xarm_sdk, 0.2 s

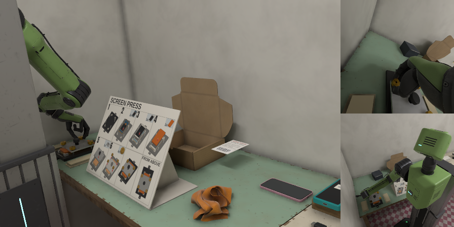R 272 -488 51, -4 -9 -99, -57 -82 10, 21, tips 15 31 124, 24 67 126, 6 66 125, -10 43 56. Base. Camera -1096 345 528, 66 -70 -26, -74 -66 -10
arm.set_servo_cartesian([272.5, -487.6, 50.7, 174.3, -1.3, -34.9])
arm.set_gripper_position(184)
arm.move_thumb(14.9, 30.7, 123.7)
arm.move_index(24.1, 66.7, 125.5)
arm.move_middle(5.6, 66.2, 125.1)
arm.move_ring(-10.2, 42.8, 55.8)
base.move(0.0, 0.0, 0.0)

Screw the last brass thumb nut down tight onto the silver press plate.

arm.set_servo_cartesian([272.4, -487.9, 51.5, 174.0, -1.3, -34.8])
arm.set_gripper_position(221)
arm.move_thumb(14.9, 28.5, 123.6)
arm.move_index(24.2, 68.8, 125.4)
arm.move_middle(5.6, 68.4, 125.1)
arm.move_ring(-10.2, 42.8, 55.7)
base.move(0.0, -0.1, 0.0)
